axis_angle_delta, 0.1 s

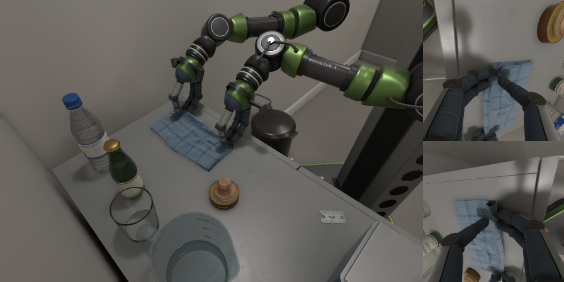R 627 1 27, 28 26 -92, -67 -63 -38, 15, tips 0 -17 146, 12 15 147, -12 15 147. L 505 131 26, 29 27 -92, 67 63 39, 13, tips 0 16 145, 12 -14 147, -12 -15 147. Camera 548 610 517, 0 -69 -72, -100 5 -4

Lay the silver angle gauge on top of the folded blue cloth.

right position: -0.4 -0.4 2.1; gripper: 1.4; thumb: 0.0 -0.1 0.0; index: 0.0 -0.1 0.0; middle: 0.0 0.0 0.0
left position: -0.4 -0.4 2.1; gripper: 1.4; thumb: 0.0 0.0 0.0; index: 0.0 0.0 0.0; middle: 0.0 0.0 0.0
